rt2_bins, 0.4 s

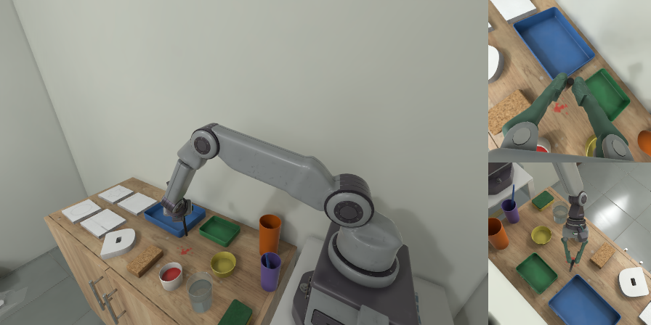R 577 -34 155, 48 -51 -71, -75 -66 -4, 10. Camera 48 381 659, 47 -77 -43, -85 -52 0

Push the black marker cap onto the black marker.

0 125 131 124 139 131 102 255
